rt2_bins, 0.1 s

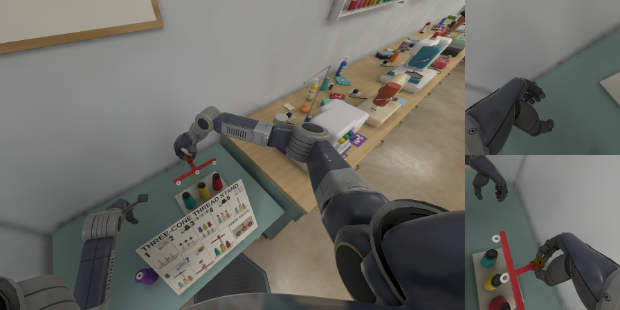R 542 107 297, 0 -1 -100, 35 94 -1, 18, tips 13 30 124, 24 64 126, 6 62 125, -9 41 57, -21 41 51. L 369 350 188, 0 0 -100, -82 -57 0, 50, tips 15 -15 124, 21 -79 126, 4 -79 125, -12 -80 122, -27 -82 109. Base. Camera 108 -12 822, 61 -10 -78, -16 -99 0

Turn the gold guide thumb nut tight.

0 128 128 128 128 128 99 246 128 128 128 128 128 128 128 128 128 128 128 128 128 128 128 128 128 128 128 128 128 122 128 128 128 128 128 128 128 128 128 128 128 128 128 128 128 128 128 128
